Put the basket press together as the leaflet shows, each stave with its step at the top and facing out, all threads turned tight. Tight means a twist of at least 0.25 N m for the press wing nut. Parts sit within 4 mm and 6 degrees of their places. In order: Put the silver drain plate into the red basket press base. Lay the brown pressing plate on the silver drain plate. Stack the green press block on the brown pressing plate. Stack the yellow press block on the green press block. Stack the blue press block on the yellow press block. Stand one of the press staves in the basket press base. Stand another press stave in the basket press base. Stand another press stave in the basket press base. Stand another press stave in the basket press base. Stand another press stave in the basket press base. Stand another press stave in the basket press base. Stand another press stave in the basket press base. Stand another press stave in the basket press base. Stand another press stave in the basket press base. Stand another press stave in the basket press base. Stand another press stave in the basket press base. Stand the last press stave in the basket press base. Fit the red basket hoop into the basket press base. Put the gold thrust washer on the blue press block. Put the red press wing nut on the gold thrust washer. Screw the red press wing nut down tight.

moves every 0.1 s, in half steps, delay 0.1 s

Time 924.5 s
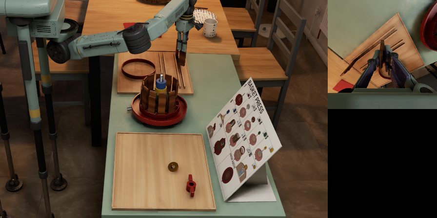C536 R542746707501600501459501409011e488704636

R508500378498418502500
R508502378500420502500
R506502380500422500500e455504431
R506502376498418500500e450496437
R506498376498418500500
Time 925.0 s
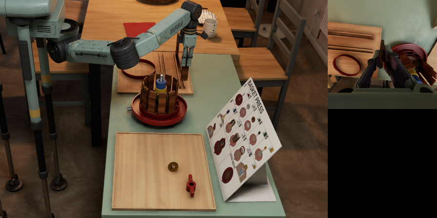C536 R544746674501600500533500406011e477707616

R506500382500420500500e456504450
R507500390500426500500e459494460
R503498402498436500500e466498469
R492502420498450500500
R480504435498462500500
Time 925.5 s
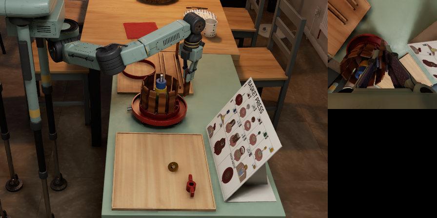C536 R544746645500600501582500443011e466708605

R466502449498474500500e450488467
R459502462500482500500e447478471
R463502473500488500500e457488476
R474504480500494500500
R487502490500496502500
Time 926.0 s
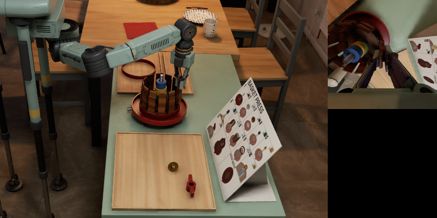C536 R535747636501600500591499458011e455706598

hold
hold
hold
R500510498
R500522498
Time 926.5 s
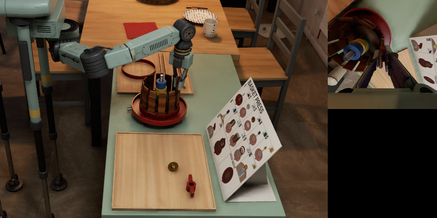C536 R534748635500600500591500459011e455707598

R500532500
R500534500
R500532500
R500528500
R500526500
